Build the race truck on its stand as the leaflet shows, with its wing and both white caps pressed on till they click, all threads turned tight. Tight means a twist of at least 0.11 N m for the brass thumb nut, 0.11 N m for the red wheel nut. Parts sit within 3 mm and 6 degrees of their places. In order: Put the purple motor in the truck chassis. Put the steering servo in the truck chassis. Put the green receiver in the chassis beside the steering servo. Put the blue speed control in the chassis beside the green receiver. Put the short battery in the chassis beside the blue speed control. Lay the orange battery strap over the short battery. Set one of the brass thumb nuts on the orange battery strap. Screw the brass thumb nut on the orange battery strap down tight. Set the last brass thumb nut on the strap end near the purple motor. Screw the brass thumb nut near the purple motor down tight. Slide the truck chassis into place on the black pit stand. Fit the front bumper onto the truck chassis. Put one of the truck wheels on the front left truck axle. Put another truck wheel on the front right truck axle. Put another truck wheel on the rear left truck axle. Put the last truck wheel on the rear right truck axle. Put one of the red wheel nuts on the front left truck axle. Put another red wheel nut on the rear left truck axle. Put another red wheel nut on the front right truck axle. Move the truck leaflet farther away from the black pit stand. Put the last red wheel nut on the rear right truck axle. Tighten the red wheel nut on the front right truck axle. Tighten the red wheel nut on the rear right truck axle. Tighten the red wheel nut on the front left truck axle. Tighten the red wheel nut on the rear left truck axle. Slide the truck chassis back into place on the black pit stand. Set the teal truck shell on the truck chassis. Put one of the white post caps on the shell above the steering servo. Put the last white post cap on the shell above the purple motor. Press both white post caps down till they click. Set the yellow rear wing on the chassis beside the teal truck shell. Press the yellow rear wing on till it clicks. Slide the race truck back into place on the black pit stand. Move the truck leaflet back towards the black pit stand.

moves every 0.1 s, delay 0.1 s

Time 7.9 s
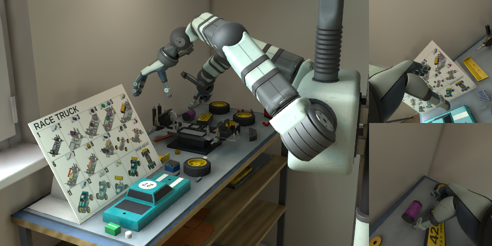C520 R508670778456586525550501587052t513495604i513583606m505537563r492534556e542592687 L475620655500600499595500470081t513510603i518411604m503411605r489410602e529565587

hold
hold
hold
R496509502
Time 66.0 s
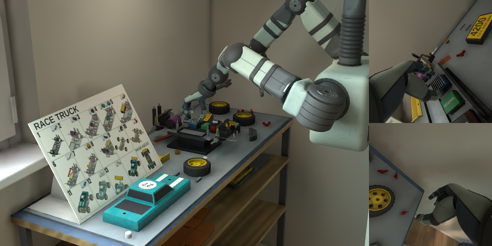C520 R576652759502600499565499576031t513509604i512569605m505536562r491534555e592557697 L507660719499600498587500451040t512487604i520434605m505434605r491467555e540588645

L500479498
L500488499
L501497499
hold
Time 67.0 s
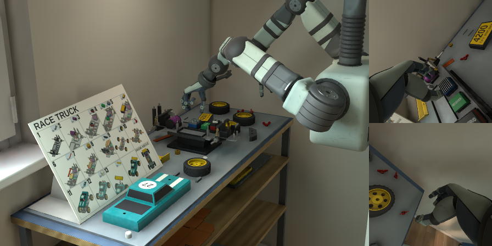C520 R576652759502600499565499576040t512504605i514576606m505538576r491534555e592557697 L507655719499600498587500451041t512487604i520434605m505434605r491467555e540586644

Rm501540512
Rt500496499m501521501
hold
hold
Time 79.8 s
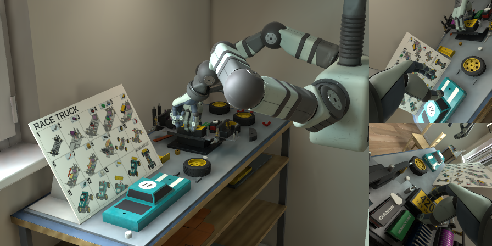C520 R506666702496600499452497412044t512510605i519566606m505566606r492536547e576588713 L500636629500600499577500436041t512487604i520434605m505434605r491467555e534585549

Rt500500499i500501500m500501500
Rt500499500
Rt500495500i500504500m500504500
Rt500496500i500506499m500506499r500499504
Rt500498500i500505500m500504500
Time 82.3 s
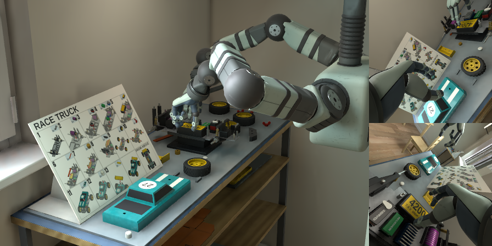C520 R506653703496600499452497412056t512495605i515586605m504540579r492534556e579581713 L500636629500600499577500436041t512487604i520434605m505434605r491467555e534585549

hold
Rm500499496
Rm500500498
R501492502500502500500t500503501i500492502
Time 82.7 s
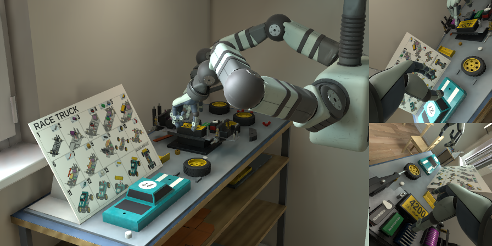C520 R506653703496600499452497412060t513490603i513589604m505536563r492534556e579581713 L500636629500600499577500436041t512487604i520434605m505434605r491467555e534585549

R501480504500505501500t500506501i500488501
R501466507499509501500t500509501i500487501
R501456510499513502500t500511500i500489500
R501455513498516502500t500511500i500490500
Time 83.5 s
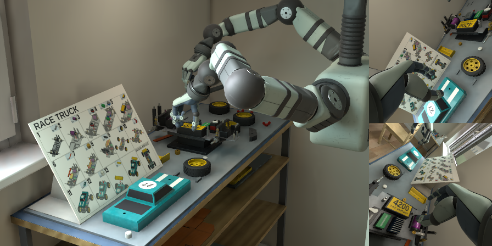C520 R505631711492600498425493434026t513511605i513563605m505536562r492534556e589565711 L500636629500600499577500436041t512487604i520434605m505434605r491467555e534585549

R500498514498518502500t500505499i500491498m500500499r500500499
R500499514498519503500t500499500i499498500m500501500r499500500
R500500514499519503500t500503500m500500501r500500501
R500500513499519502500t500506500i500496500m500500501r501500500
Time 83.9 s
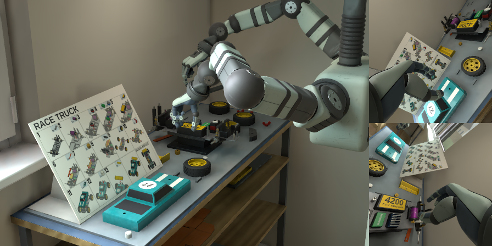C520 R504630716489599498410489457021t513514604i513559605m505537562r491534555e592560708 L500636629500600499577500436041t512487604i520434605m505434605r491467555e534585549

R500500512499518502500t501517497i502485496m500500498r500500498
R500500512498519502500t500501500i500502500m500501500r500500499
R500499512498519502500m500500501r500500501
R500500512497518502500m500500501r500500501
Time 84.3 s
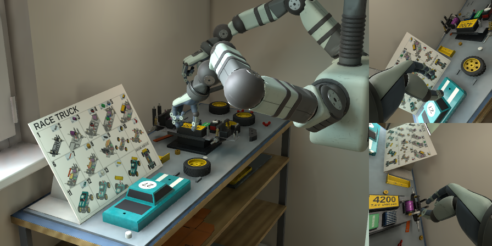C520 R503630721486599499403486480007t513525603i514551604m505537561r492534554e593558705 L500636629500600499577500436041t512487604i520434605m505434605r491467555e534585549

R499500513496518502500
R499500514494518502500t500499500
R500500515493517502500
R500499516491517502500
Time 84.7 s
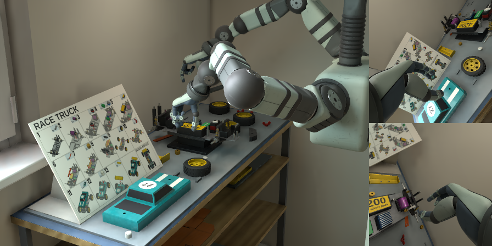C520 R502630727483598496402483510018t513518604i513560605m505537562r492534555e594557703 L500636629500600499577500436041t512487604i520434605m505434605r491467555e534585549

R500500517489516501500
R499500517488515501500
R499500518488514502500
R499500517488514502500
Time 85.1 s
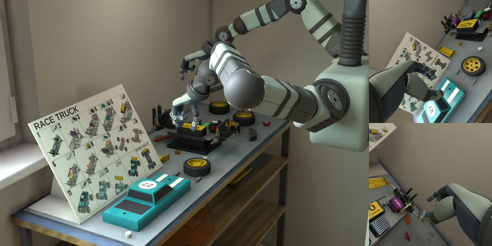C520 R501630733479597485407486534018t513518604i513560605m505537562r492534555e594559708 L500636629500600499577500436041t512487604i520434605m505434605r491467555e534585549

R500500517488514502500
R500502518488514502500
R500507518488515502500
R500518518488514502500
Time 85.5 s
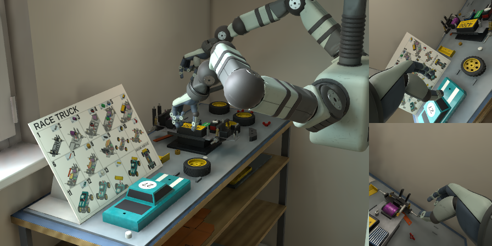C520 R500631740473592473416491554018t513518604i513560605m505537562r492534555e594561714 L500636629500600499577500436041t512487604i520434605m505434605r491467555e534585549

R499534516490512502500
R500547514492509501500
R500553510495506501500
R500554508497503501500
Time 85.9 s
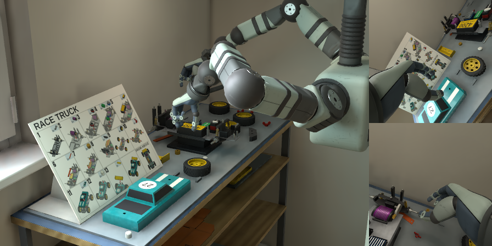C520 R499646746467588465426499568018t513518604i513560605m505537562r492534555e590571722 L500636629500600499577500436041t512487604i520434605m505434605r491467555e534585549

R500552506498502501500
R501548505498502500500e485534508
R501539504499502500500
R501526503
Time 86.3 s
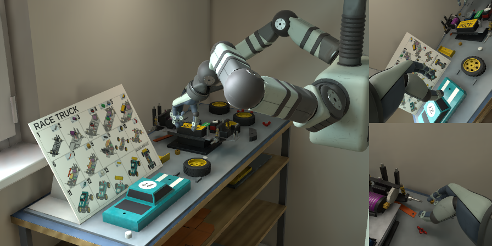C520 R498667749465586464429501570018t513518604i513560605m505537562r492534555e584584725 L500636629500600499577500436041t512487604i520434605m505434605r491467555e534585549

R502512502500501501500
hold
hold
hold
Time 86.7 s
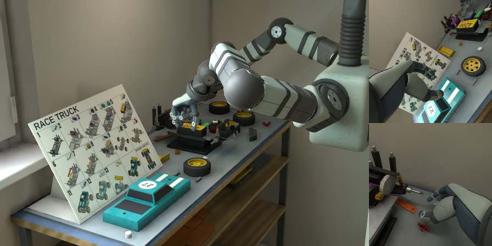C520 R499672749464586464429500571018t513518604i513560605m505537562r492534555e584586726 L500636629500600499577500436041t512487604i520434605m505434605r491467555e534585549

hold
hold
R500499500
hold
hold
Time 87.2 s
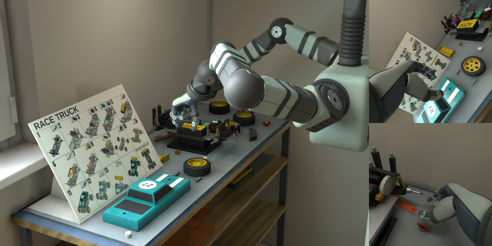C520 R498672749464586464429500571018t513518604i513560605m505537562r492534555e584586726 L500636629500600499577500436041t512487604i520434605m505434605r491467555e534585549

hold
R497510495
R494520491
R493523490
R493519492
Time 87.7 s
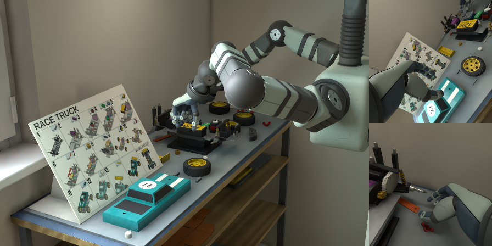C520 R496677747464586464429500571018t513518604i513560605m505537562r492534555e581591725 L500636629500600499577500436041t512487604i520434605m505434605r491467555e534585549

R494515493500500500500
R496513494
R498508496
R500502499
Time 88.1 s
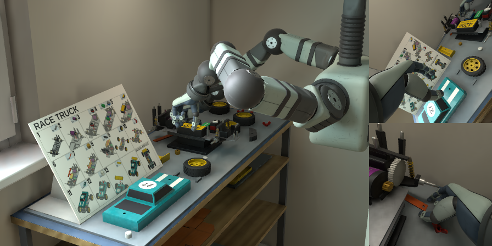C520 R494683745465586464429501571018t513518604i513560605m505537562r492534555e579596724 L500636629500600499577500436041t512487604i520434605m505434605r491467555e534585549

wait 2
Rt500502500i500498500
Rt500505500i500495500
hold
Ri500495500
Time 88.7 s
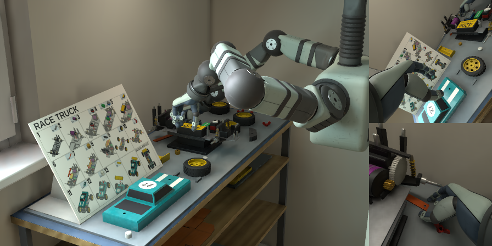C520 R494684744464586464429501571017t512518604i513559605m505537562r492534555e579597724 L500636629500600499577500436041t512487604i520434605m505434605r491467555e534585549

Rt500505500i500495500
Rt500505500i500495500
Rt500506500i501494500
Rt500506500i501494500
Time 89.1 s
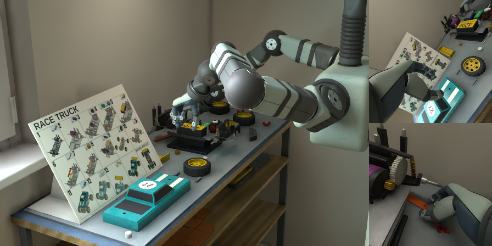C520 R494684744465586464429501571011t513521605i513552606m505537562r492534555e579597724 L500636629500600499577500436041t512487604i520434605m505434605r491467555e534585549

Rt500507500i501494500
Rt499508499i500494500
Rt499505498i500497499
Rt500510497i501492497m500500499r500500499
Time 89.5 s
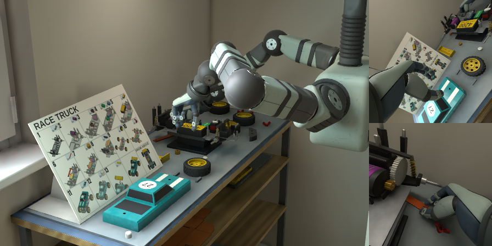C520 R494684744464586464429501571004t513525605i513546606m505537562r492534555e579597724 L500636629500600499577500436041t512487604i520434605m505434605r491467555e534585549

Rt500513496i502490496m500500497r500500498
R502499500t500512497i502491497r500500497
R502497500t500513497i502490497m500500497
Rt500513496i501489495m500500497r500500498
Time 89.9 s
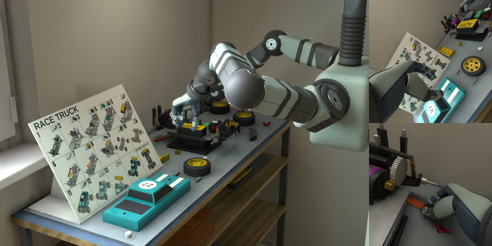C520 R494684744464586464429501571000t514528604i514544605m505537560r492534553e579596724 L500636629500600499577500436041t512487604i520434605m505434605r491467555e534585549

R501497500t500510497i500490496r500500498
Rt501508498i501492497m500500497r500500498
Rr500500498
Rm500500498r500500498
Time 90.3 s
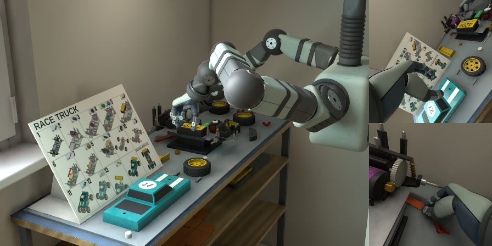C520 R494683744464586464429501571000t512529605i514544606m505537556r492534551e579596724 L500636629500600499577500436041t512487604i520434605m505434605r491467555e534585549

Rt501503499i501498499m500500501r500501500
Rt500495500i499508500m500500505r500500504
Rt500489500i498515500m500499506r500499505
Rt500489500i498515500m500500502r500500505
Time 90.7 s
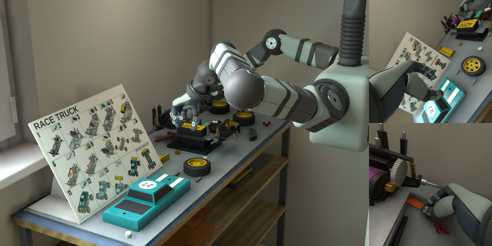C520 R494683744464586464429501571002t512527605i514548605m505537558r492534552e579596724 L500636629500600499577500436041t512487604i520434605m505434605r491467555e534585549

Ri499510500m500500502
Rm500500502r500500501
Rm500500502
hold
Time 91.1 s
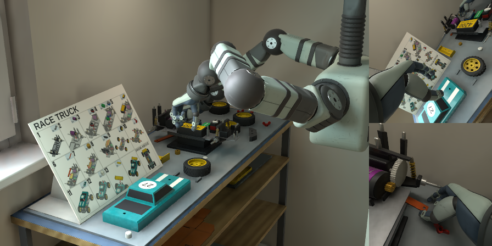C520 R494683744464586464429501571018t513518604i512561605m505536562r492534555e579596724 L500636629500600499577500436041t512487604i520434605m505434605r491467555e534585549

hold
R502498501
R505492504
R508485507
R509481508
R510482508
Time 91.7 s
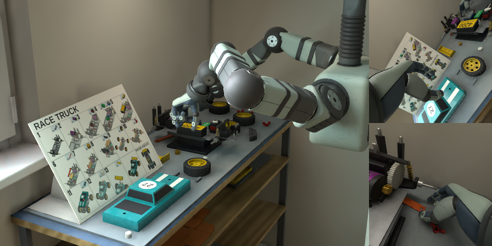C520 R495679746464586464430501571018t513518604i512561605m505536562r492534555e581591725 L500636629500600499577500436041t512487604i520434605m505434605r491467555e534585549

R510482508
R509483507
R506489504
hold
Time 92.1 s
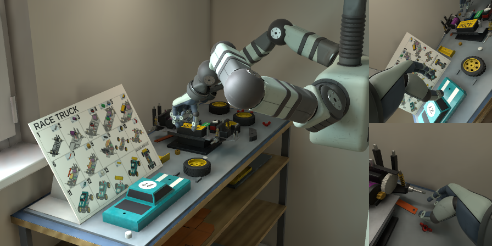C520 R498672749464586464429500571018t513518604i512561605m505536562r492534555e584586726 L500636629500600499577500436041t512487604i520434605m505434605r491467555e534585549

hold
hold
R501500499500498500500
R502500499500497500500
hold
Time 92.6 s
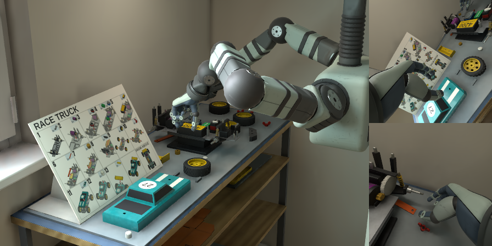C520 R499672749465586463428501570018t513518604i512561605m505536562r492534555e584586727 L500636629500600499577500436041t512487604i520434605m505434605r491467555e534585549

R501500500
hold
hold
R498509495
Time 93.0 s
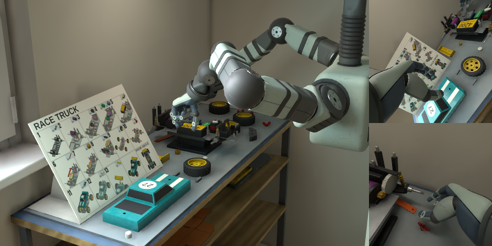C520 R499672749466586463428501569018t513518604i512561605m505536562r492534555e584587727 L500636629500600499577500436041t512487604i520434605m505434605r491467555e534585549

R494519490500500501500
R492523489
R493518492
R495515494
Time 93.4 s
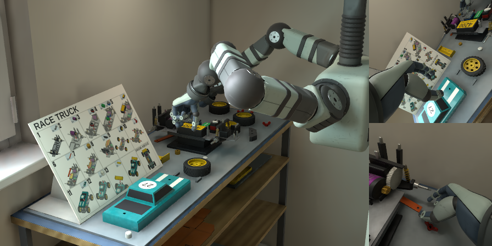C520 R496680746465586463428500569018t513518604i512561605m505536562r492534555e581593726 L500636629500600499577500436041t512487604i520434605m505434605r491467555e534585549

R496513495
R498508496
hold
hold
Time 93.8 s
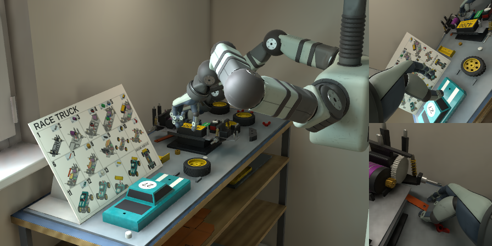C520 R494684744465586463428500569018t512518604i512561605m505536562r492534555e579596725 L500636629500600499577500436041t512487604i520434605m505434605r491467555e534585549

hold
Rt500502500i500498500
Rt500505500i500494500
hold
Rt500505500i500494500
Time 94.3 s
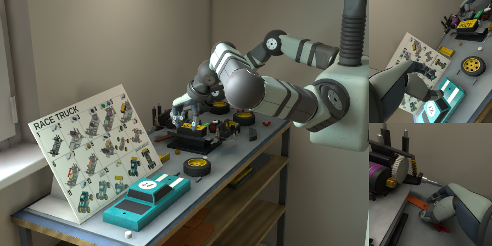C520 R494684744465586463428500569014t512520605i512556606m505536562r492534555e579596725 L500636629500600499577500436041t512487604i520434605m505434605r491467555e534585549

Rt500505500i501494500
R501501500t500506500i501494500
Rt500506500i501494500
Rt500508500i500494500
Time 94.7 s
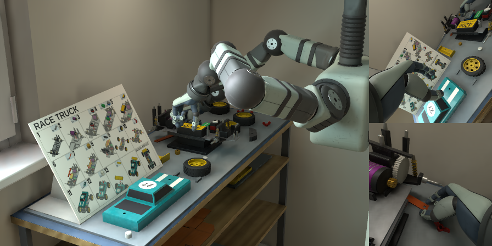C520 R494684744465586463428500569009t513521605i513550606m505536562r492534555e579596725 L500636629500600499577500436041t512487604i520434605m505434605r491467555e534585549

Rt500509499i501494500
Rt500510499i501494499
Rt500508498i501494498
Rt500513496i501490496m500500498r500500499
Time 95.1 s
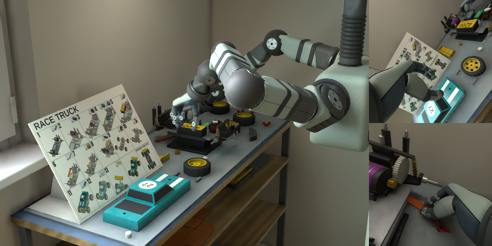C520 R494684744465586463428500569001t514527605i514543605m505536562r492534555e579596725 L500636629500600499577500436041t512487604i520434605m505434605r491467555e534585549

Rt500513496i501491497m500500497r500500498
R502499500t500513496i502490496r500500497
R502497500t500514496i502489496m500500497
Rt500514495i502488495r500500498
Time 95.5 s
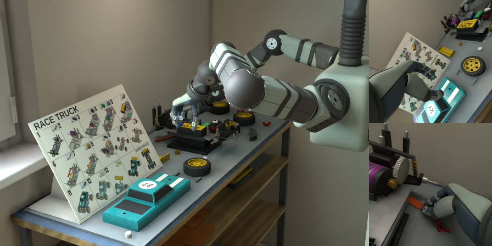C520 R494683744465586463428500569000t513529605i514543606m505536559r492534553e579596725 L500637629500600499577500436041t512487604i520434605m505434605r491467555e534585549

R501497500t500511496i501490496m500500497r500500498
Rt501509497i502492497r500500498
Rm500500497r500500498
R502498501500499500500r500501498
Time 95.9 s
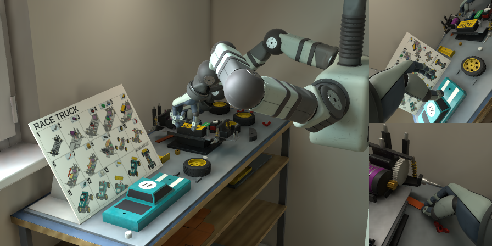C520 R494683744465586463428500569000t513529605i514544606m505537556r492534550e579595725 L500636629500600499577500436041t512487604i520434605m505434605r491467555e534585549

R507492507500498501500m500501498
R513484515501498501500
R521478523502500500500
R525478529503502500500r500501499
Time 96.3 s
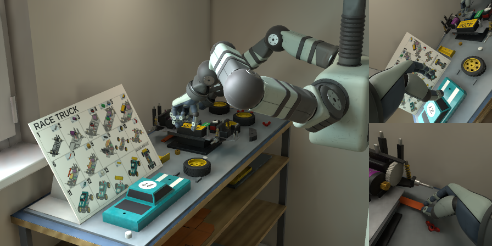C520 R498678749465586464426499568000t513529605i515544606m505537554r492535549e583591728 L500636629500600499577500436041t512487604i520434605m505434605r491467555e534585549

R521485538502501499500
R514493543501498498500
R515498543499499499500
R519500537497501501500
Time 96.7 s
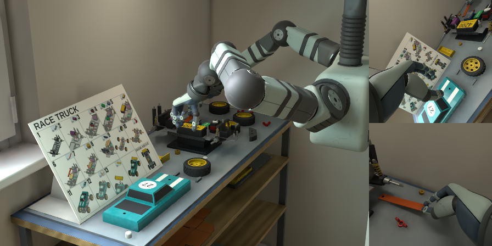C520 R505674766466587465426499568000t512529604i515544606m505538554r492536548e589592735 L500636629500600499577500436041t512487604i520434605m505434605r491467555e534585549

R516508523
R509516509499501501500
R502518501
R500514499
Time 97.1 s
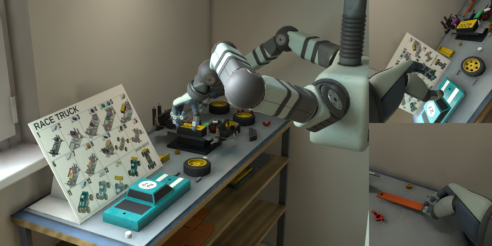C520 R509679772465586463427500569000t512529604i515544606m505538554r492536548e591597739 L500636629499600499577500436041t512487604i520434605m505434605r491467555e534585549

R501508499
hold
hold
hold
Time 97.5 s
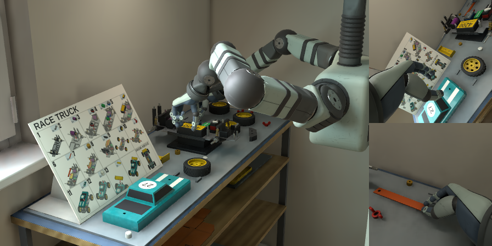C520 R509681772465586463427499569000t512529604i515544606m505538554r492536548e591599739 L500636629500600499577500436041t512487604i520434605m505434605r491467555e534585549

R501500500
R500501500
R501505499
R501508499
